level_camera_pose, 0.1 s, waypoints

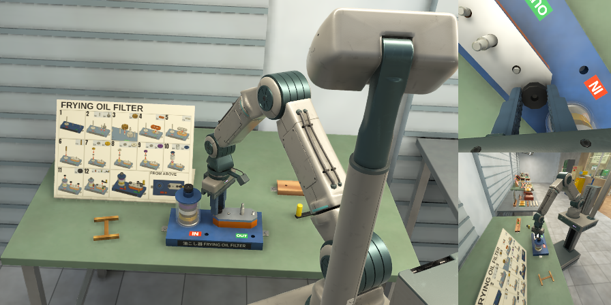R 7 977 1220, 0 100 -1, -56 0 -83, 27. Base. Camera 1060, 2 54 84, 100 -4 0
R502744555500600499444500417027 B500500500

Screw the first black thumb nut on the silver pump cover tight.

R502744555501600499444500417020
